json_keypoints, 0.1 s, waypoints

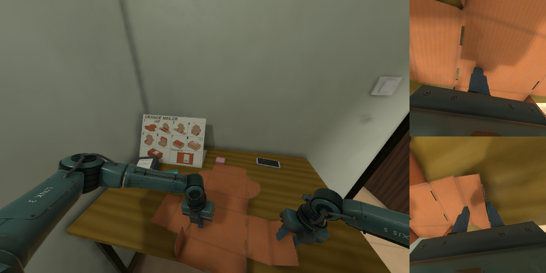R 401 -216 42, 1 20 -98, -11 -97 -20, 39. L 409 86 15, -1 -9 -100, -10 -99 9, 0. Base. Head 11 29. Camera 116 15 574, 86 16 -49, 18 -98 0
{"right": {"points": [399.7, -239.6, 159.4, 404.6, -187.4, 47.5, 398.1, -244.8, 35.9]}, "left": {"points": [410.6, 96.8, 134.3, 408.4, 75.8, 15.8, 410.5, 95.6, 13.9]}, "base": [0.0, 0.0, 0.000], "head": [0.184, 0.509]}

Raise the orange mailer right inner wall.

{"right": {"points": [408.6, -177.4, 178.0, 408.4, -165.8, 58.1, 406.3, -185.7, 57.8]}, "left": {"points": [411.2, 97.0, 124.5, 408.3, 75.1, 6.1, 410.4, 94.9, 4.1]}, "base": [0.1, 0.2, 0.001]}
